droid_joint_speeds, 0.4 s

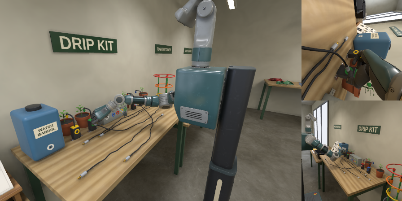R joints 50 20 -55 78 60 -44 -70, 674 56 65, 67 6 -74, -7 100 1, 12, tips 18 28 106, 17 67 107, 6 44 74, -10 40 65, -21 39 59. Torso joints 742. Base. Camera -75 616 513, 48 -82 -31, -86 -51 2

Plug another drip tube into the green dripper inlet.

[0.03, 0.06, 0.01, 0.17, -0.08, -0.11, 0.14, 0.87, 0.000, 0.000, 0.000, -0.001, -0.002, 0.001, 0.000, 0.000, 0.000, 0.000, -0.001, 0.002, 0.000, 0.000, 0.004, 0.000, 0.000, 0.000, 0.000]
